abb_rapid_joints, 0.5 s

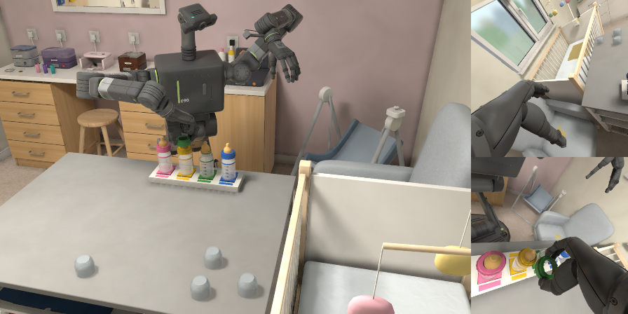R joints 120 38 -102 82 140 -78 -68, 499 -122 194, 0 0 -100, -32 95 0, 46, tips 15 16 124, 24 77 125, 7 78 125, -10 42 56, -22 42 51. L joints 20 130 26 126 102 -67 63, 401 288 346, 17 4 -98, -96 -20 -17, 96, tips 15 12 123, 21 -106 124, 4 -106 125, -13 -107 122, -28 -104 102. Torso joints 186. Base. Camera 1852 -320 848, -85 24 -47, 29 96 -2
T_ROB_R: MoveAbsJ [119.5,37.7,-102.1,81.9,140.0,-78.0,-68.4], vmax, fine, tool0;
T_ROB_R: g_MoveTo 46.3;
T_ROB_R: Set_thumb [15.1,16.1,124.3];
T_ROB_R: Set_index [24.2,76.8,125.5];
T_ROB_R: Set_middle [6.8,78.1,125.1];
T_ROB_R: Set_ring [-9.9,42.0,55.9];
T_ROB_R: Set_little [-21.9,42.1,50.7];
T_ROB_L: MoveAbsJ [19.6,129.6,26.3,125.7,102.5,-66.7,62.7], vmax, fine, tool0;
T_ROB_L: g_MoveTo 96.0;
T_ROB_L: Set_thumb [15.0,12.0,123.1];
T_ROB_L: Set_index [21.1,-105.6,124.2];
T_ROB_L: Set_middle [4.0,-106.2,125.3];
T_ROB_L: Set_ring [-12.6,-106.9,121.5];
T_ROB_L: Set_little [-28.2,-104.4,102.2];
Set_torso [186.1];
Set_base [0.0,0.0,0.0];

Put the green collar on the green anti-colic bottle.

T_ROB_R: MoveAbsJ [113.6,19.7,-97.7,67.9,140.6,-90.3,-86.2], vmax, fine, tool0;
T_ROB_R: g_MoveTo 31.5;
T_ROB_R: Set_thumb [17.2,39.9,119.1];
T_ROB_R: Set_index [22.7,64.2,123.5];
T_ROB_R: Set_middle [6.4,66.3,122.2];
T_ROB_R: Set_ring [-10.4,41.5,56.6];
T_ROB_R: Set_little [-21.5,42.1,50.6];
T_ROB_L: MoveAbsJ [19.5,129.6,26.3,125.8,102.5,-66.6,62.8], vmax, fine, tool0;
